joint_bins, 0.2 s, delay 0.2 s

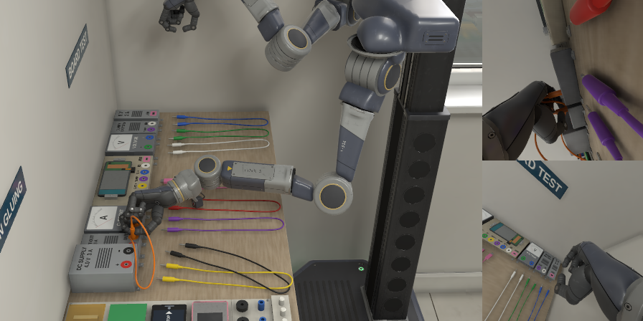R joints -51 88 51 92 -66 -98 -30, 536 -117 340, 0 0 -100, 100 0 0, 6, tips 17 32 106, 18 62 108, 6 43 74, -10 40 66, -21 39 60. L joints 45 29 -59 74 -40 -41 0, 637 374 40, 37 83 -42, -93 37 -8, 0, tips 14 -37 105, 19 -56 109, 6 -45 62, -10 -43 56, -22 -42 51. Torso joints 613. Base. Camera 422 1518 999, -3 -83 -55, -100 3 1

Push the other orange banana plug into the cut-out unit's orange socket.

128 128 128 129 128 128 128 16 128 128 128 128 128 128 128 128 128 128 128 128 128 128 128 128 127 128 133 129 125 125 1 126 140 136 126 117 136 128 128 131 128 129 131 128 129 130 128 128 128 128
